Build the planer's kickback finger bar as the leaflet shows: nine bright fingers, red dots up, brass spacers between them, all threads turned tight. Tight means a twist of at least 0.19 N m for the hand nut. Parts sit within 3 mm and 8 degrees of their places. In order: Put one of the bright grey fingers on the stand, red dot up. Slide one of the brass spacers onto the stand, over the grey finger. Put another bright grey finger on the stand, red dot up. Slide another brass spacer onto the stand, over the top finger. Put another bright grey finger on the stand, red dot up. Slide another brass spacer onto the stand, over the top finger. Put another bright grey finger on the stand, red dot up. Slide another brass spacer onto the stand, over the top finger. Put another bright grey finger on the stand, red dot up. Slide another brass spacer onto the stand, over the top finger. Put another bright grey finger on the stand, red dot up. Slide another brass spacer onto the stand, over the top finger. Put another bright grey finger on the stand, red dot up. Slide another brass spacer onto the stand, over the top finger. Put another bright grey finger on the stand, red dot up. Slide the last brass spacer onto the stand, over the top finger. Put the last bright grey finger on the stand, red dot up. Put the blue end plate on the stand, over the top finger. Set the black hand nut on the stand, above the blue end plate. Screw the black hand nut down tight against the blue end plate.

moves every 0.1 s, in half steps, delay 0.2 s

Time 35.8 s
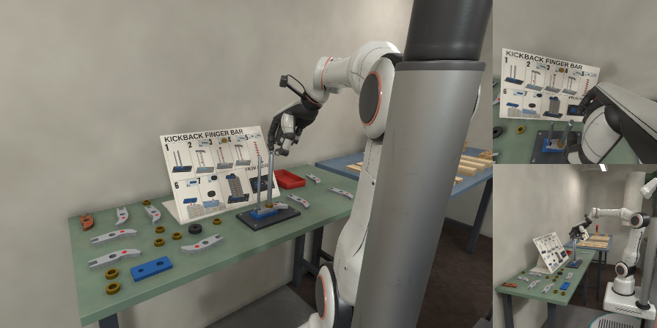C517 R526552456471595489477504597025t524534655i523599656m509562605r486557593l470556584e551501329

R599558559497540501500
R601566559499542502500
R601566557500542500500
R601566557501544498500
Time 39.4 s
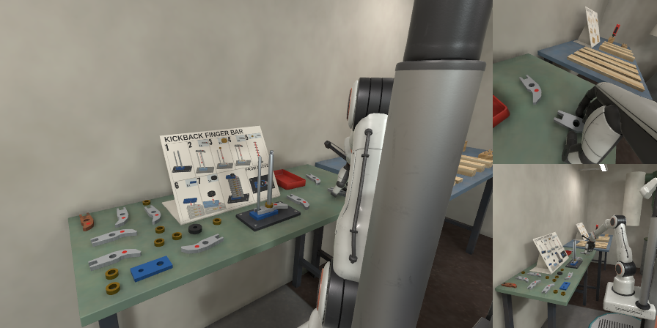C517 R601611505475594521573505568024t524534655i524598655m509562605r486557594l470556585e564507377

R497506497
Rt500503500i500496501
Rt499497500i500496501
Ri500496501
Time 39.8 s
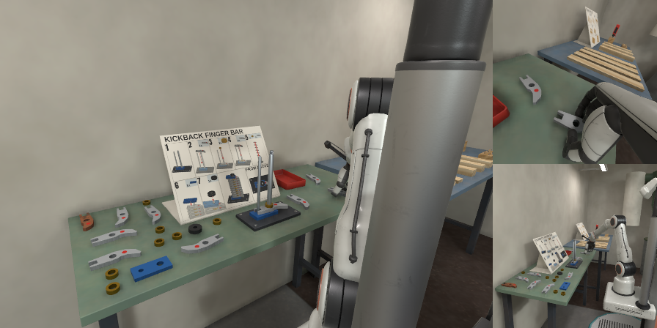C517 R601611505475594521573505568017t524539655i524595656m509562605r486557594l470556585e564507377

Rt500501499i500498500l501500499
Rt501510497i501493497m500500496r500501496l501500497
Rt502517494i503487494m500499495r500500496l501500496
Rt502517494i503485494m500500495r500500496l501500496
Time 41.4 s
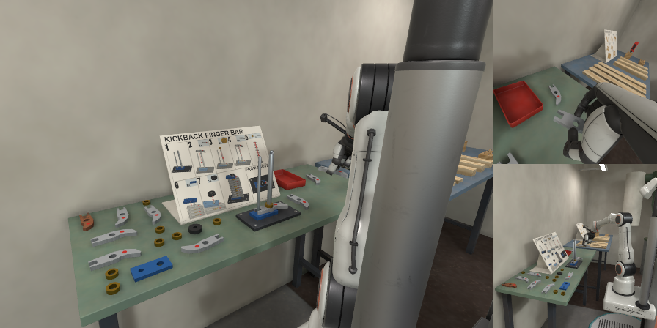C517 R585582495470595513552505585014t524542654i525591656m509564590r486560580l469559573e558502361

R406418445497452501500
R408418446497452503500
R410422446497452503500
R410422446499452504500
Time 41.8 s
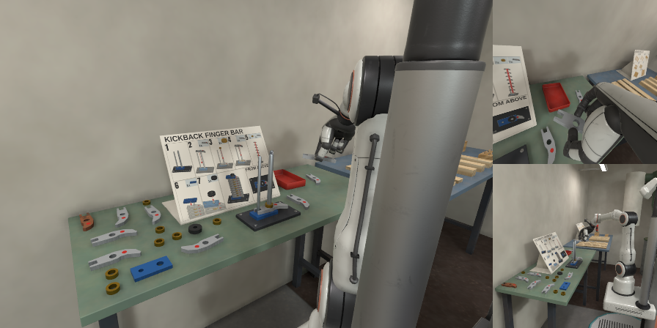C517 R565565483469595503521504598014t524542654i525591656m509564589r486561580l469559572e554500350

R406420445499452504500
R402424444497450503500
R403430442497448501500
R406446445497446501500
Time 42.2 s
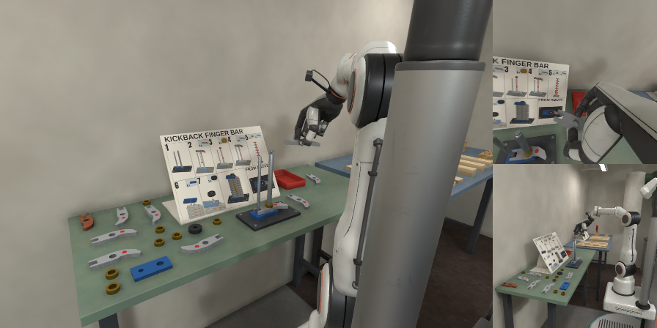C517 R546549471469595492486504599014t524542654i525591656m509564589r486561580l469559572e552500344

R413464449497448503500
R439498466497462503500
R466520481497474503500
R488520492
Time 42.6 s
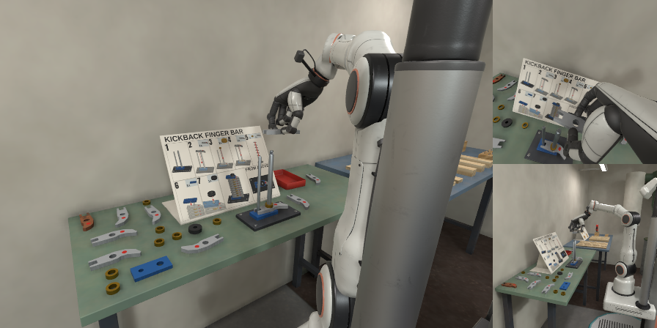C517 R527539459475595481451505587014t524542654i525591656m509564589r486561580l469559572e552500344

hold
hold
hold
R495514488
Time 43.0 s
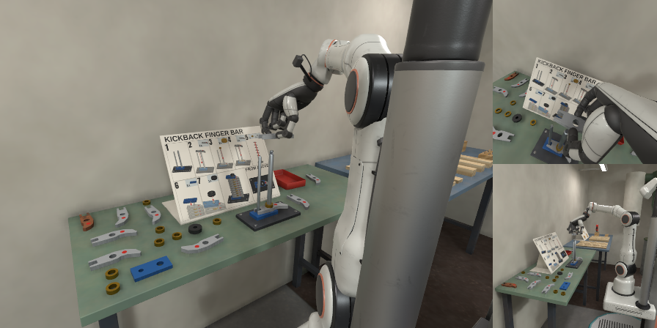C517 R524542457476595478444505583014t524542654i525591656m509564589r486561580l469559572e552500345

R491528481502498501500
R491534481
R497534491
R499530497
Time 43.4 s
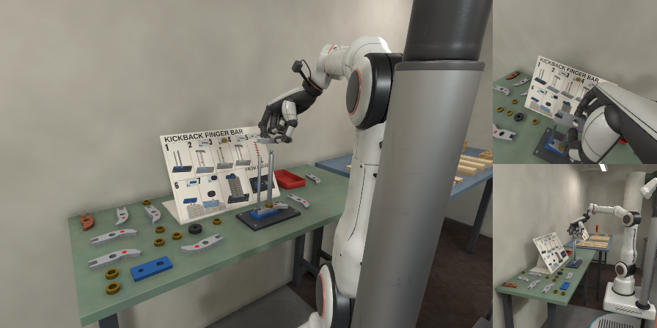C517 R523547455476595478443504582014t524542654i525591656m509564589r486561580l469559572e552500343

R501528498
R501526498
R500524500
R502524501
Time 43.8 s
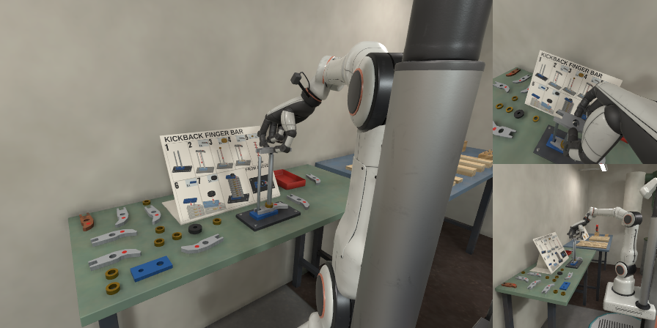C517 R523554454476595478443505582014t524542654i525591656m509564589r486561580l469559572e552500341

R503530499
R501548498i503482491
R500568500
R500584500
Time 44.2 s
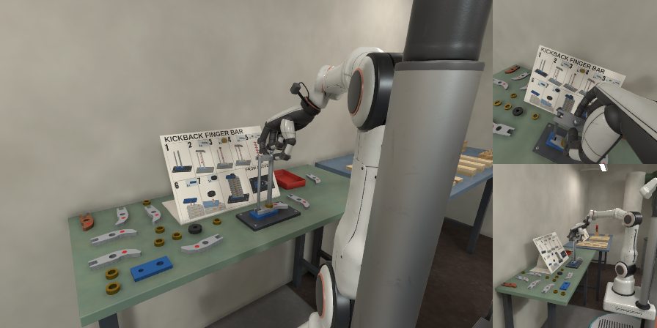C517 R523560454476595478443504582014t524542654i525591656m509564589r486561580l469559572e552500341

R501592498
R501594498
R500590500
R502580501
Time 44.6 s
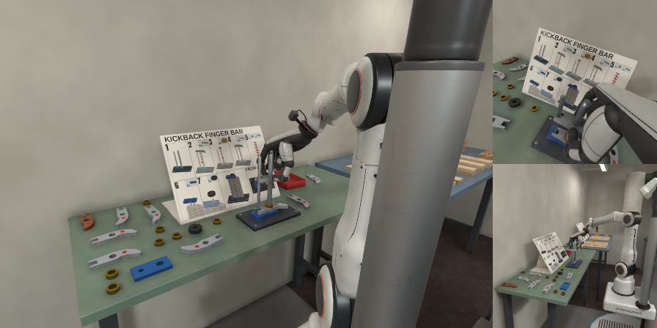C517 R523579454476594478443505582014t524542654i525591656m509564589r486561580l469559572e552500342

R503566499
R503546499
R500528500
R500512500
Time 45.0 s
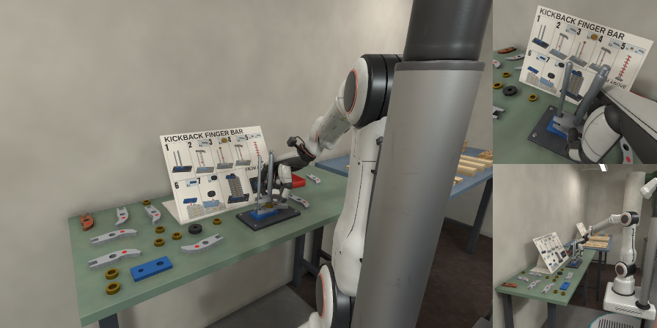C517 R523596454476594478443505582014t524542654i525591656m509564589r486561580l469559572e552500347

hold
hold
Rt501512496i502486494
R502500501t500504499i500495498
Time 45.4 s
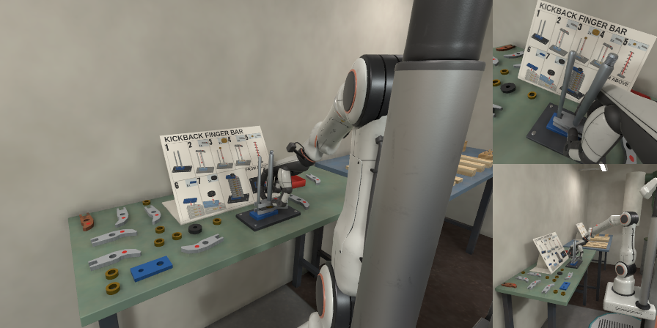C517 R523598454476595478443504582015t524541654i525591656m509564589r486561580l469559572e552500348

Rt500499500i500501500
R504498501t500499500
Rt499499499i500502500
R504494501t499498500i500502500
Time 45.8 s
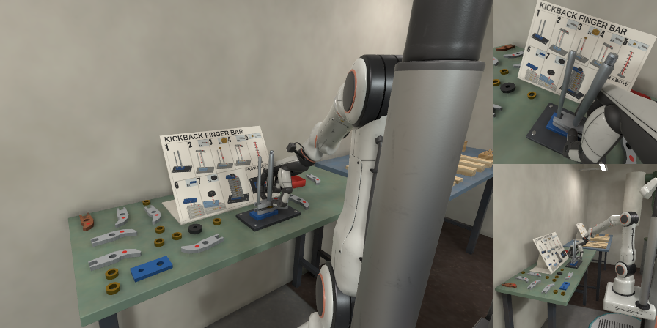C517 R523599454476595478443504582017t525539655i525592656m509564589r486561580l469559572e552500348

R504474501t499496501i499504500
R506446502t500497500i500503500
R504414501i500502500m500499505r500498503l500499502
R500390500m500498510r500496505l500499505
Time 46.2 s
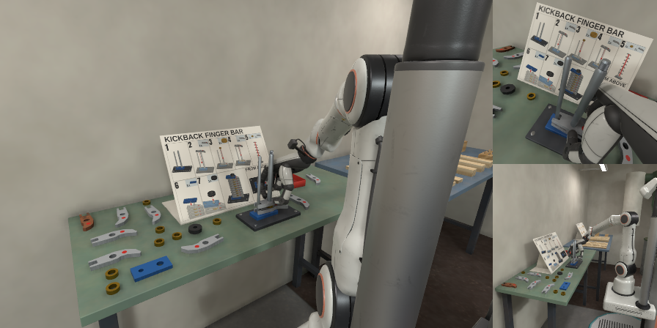C517 R524595455476595478444504582022t523536655i524596656m509564589r486561580l469559572e552500347

R498374499i499501500m500497511r500497509l501496506
R498368499m500500508r500500506l501498507
R501366498m500500506r500500504l500500504
R496366499498502499500r500500503l500501504
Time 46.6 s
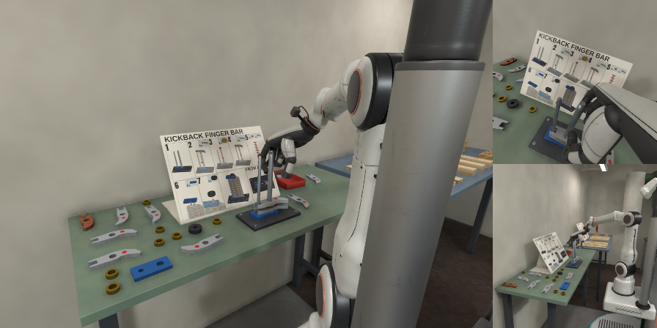C517 R524570455476595479444504583022t524536654i524597656m509561600r486557587l469556578e552500342

R477384501498512499500r500500503
R455406504497524501500m500500501r500500503l501500502
R439446506497536501500r500500503l501499501
R434482509500542500500l501499501
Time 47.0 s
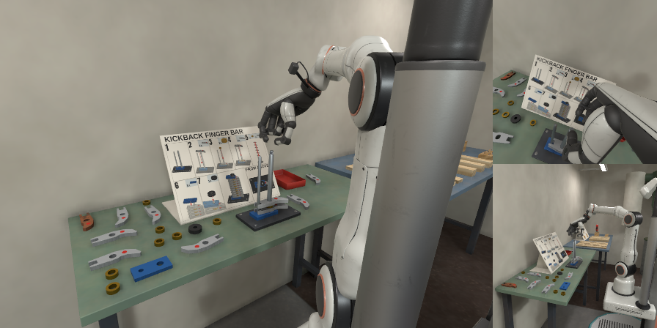C517 R521544456475595481450504586022t524535654i524597656m509562605r486558592l469556583e552500340

R435500507500542500500
R438504503502542501500
R442506503502540501500
R448508500502538501500
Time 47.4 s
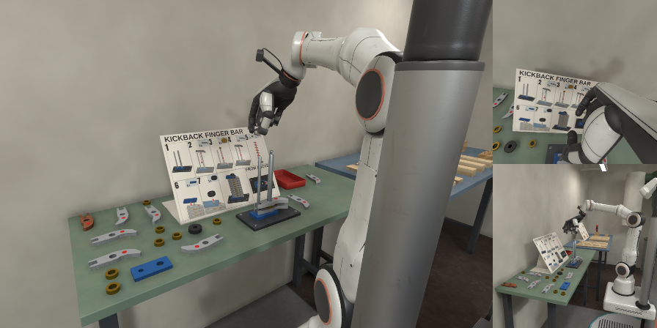C517 R507540458471595487478506597022t524536654i524597656m509562605r486557594l470555585e553500335

R448514498502540501500
R451516497502540501500
R453518496500540500500
R454524492499542502500
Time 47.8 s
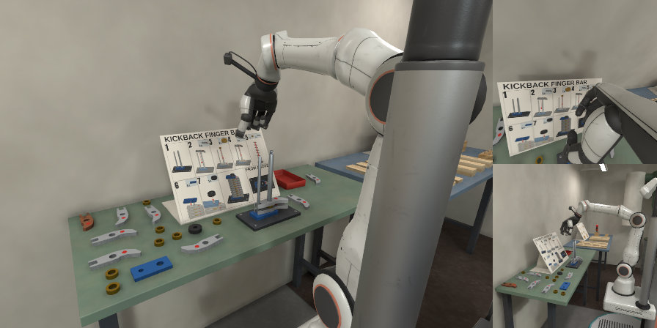C517 R495542458469595498508505600022t524536654i524597656m509562605r486557594l470555585e556501332

R454532487499548502500
R454540486498552499500
R457554478498558499500
R462570469498564499500
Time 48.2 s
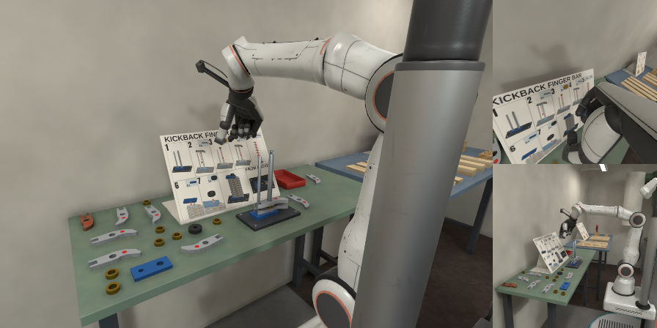C517 R485548457469595509542505591022t524536654i524597656m509562605r486557594l470555585e557500336

R469588459498572499500
R476606450496578499500
R481614446496578501500
R485616449496572501500
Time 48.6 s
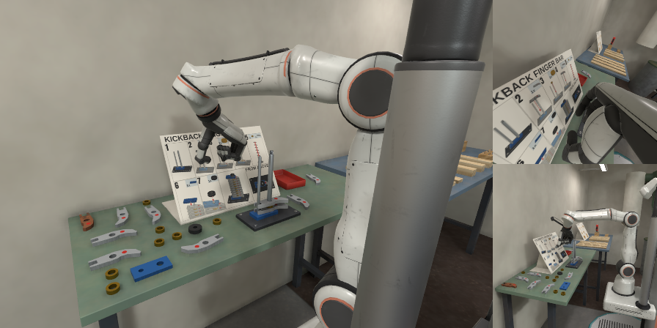C517 R478564450477594524581505558022t524536654i524597656m509562605r486557594l470555585e550500345

R490616459494558498500
R494610473494538498500
R499590485496522501500
R501560492
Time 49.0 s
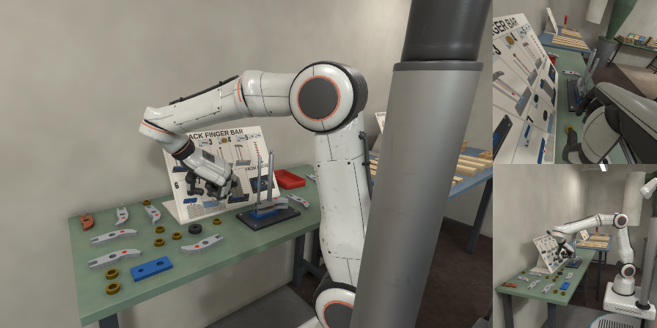C517 R475588441491594532599505514022t524536654i524597656m509562605r486557594l470555585e535502355

R503526497
hold
R503498499497500501500
hold
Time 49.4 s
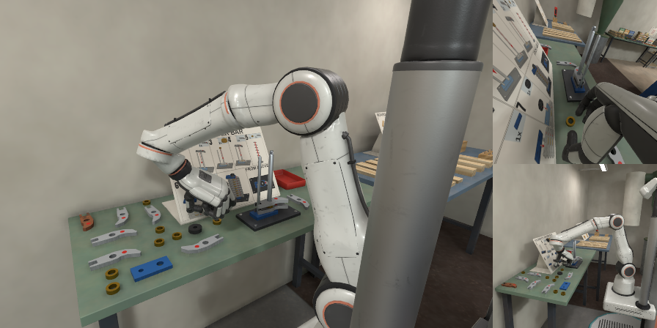C517 R475599439493595531600505508022t524536654i524597656m509562605r486557594l470555585e529504359

R506502502
R518514510
R531530516
R527542515
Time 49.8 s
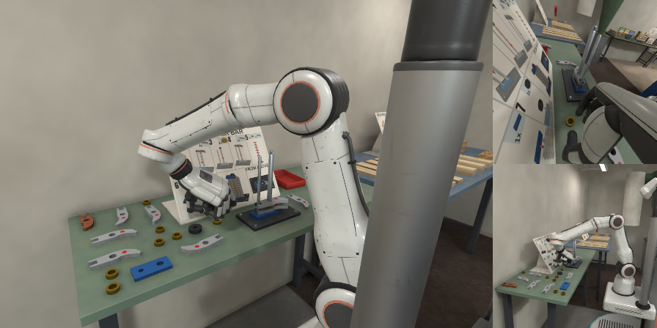C517 R476600440493595531600505508022t524536654i524597656m509562605r486557594l470555585e529504359

R515544507
R506536502
R502524501
hold
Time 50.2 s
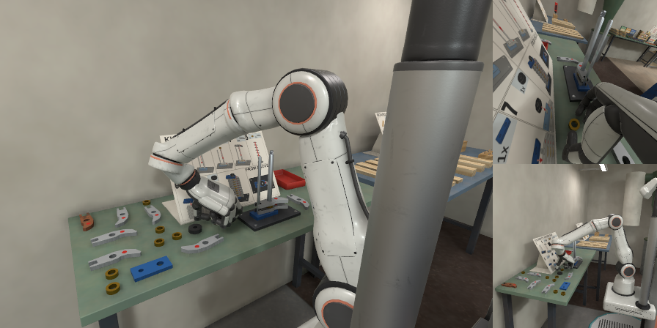C517 R480609442493595530600505508022t524536654i524597656m509562605r486557594l470555585e529505360

R501508498
Ri499501503
Ri499502503
hold
R500506500i499503503
R500504500i499503504
hold
Ri499504504
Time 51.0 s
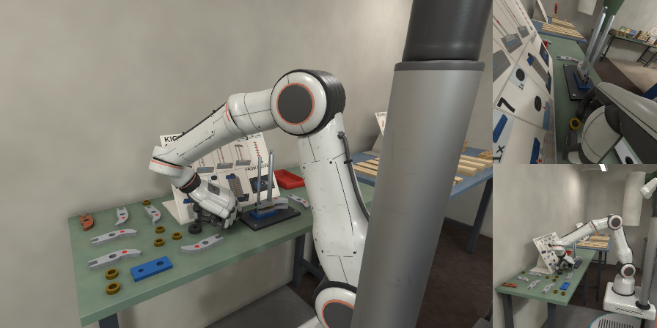C517 R481610442493595531600505508021t524536654i524596655m509562605r486557594l470555585e528505361

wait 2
Rt500506500i500496501
hold
Ri500495501
Ri500496501
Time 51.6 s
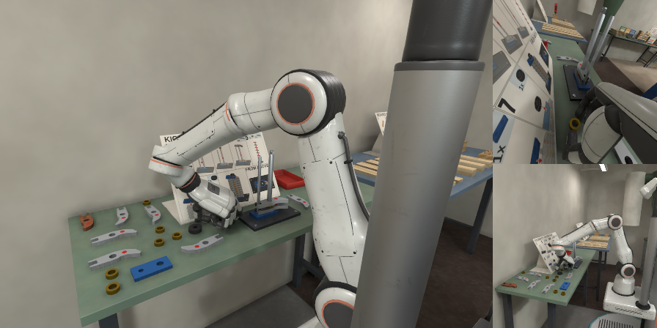C517 R481610442493595531600505508020t524537654i524596656m509562605r486557594l470555585e528505361

Ri500496501
Rt500502500i500496501
Rt500503501i500496501
Rt500501500i500499500
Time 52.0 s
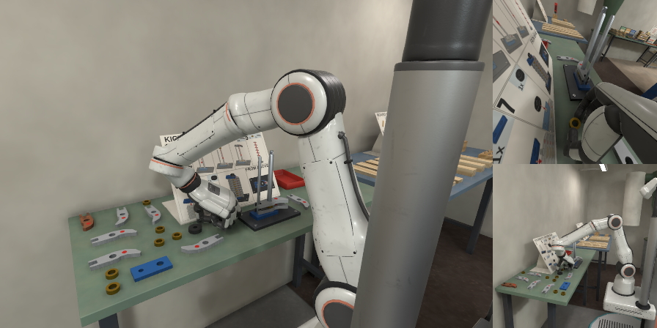C517 R481610442493595531600505508012t524542654i525589656m509562605r486557594l470555585e528505361

Rt501507497i501494497m500500497r500500497l500501497
Rt502513494i502488494m500499495r500500496l501500496
R500496500t502514494i502487494r500500496l501501496
R500484500i502486495m500500495r500500496l501501496
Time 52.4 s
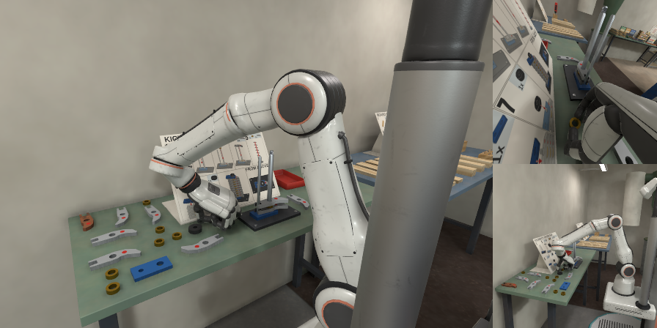C517 R481610442493595530600505508009t524544654i525588655m509562603r486557592l470556583e528505361

R500462500500498500500t501512496i502488496m500500495r500500496
R503438499500496500500t501508498i501492497m500500496r500501496l500501497
R503416499500484500500t501506498i501494497m500500496r500501496l500501497
R504392501500462500500t501508497i501492497m500500496r499501496l500501497
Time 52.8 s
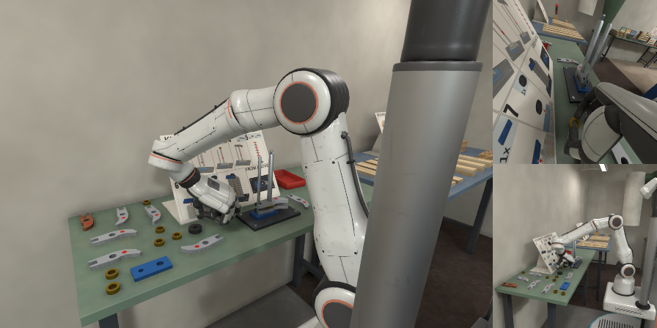C517 R480605442492595530599505509008t524544654i525587656m509561596r486557587l470557578e529504360

R504382501500442500500t501510496i501491496m500500496r499501496l500501497
R506380502502428501500t501511495i502490495m500501497l500501497
R506386502502420501500t501513494i502488494m500502498r500502498l500501498
R506386502502420501500t502514494i503487494m500502498r500502498
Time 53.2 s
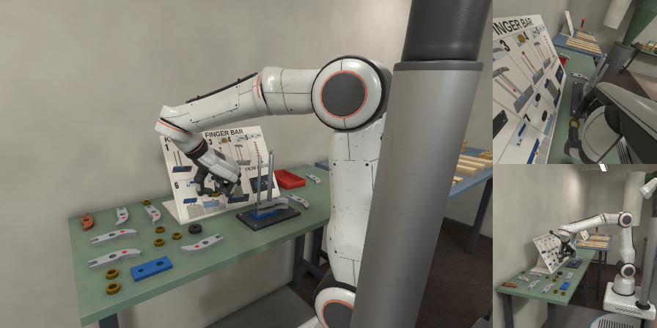C517 R480582442483595525591506541008t524544654i525587656m509561591r486559582l469559574e542501350

R508394502502424501500
R511402506502430501500t502516493i503485493m500501499r499501499
R518418508501438503500
R526432510501446503500
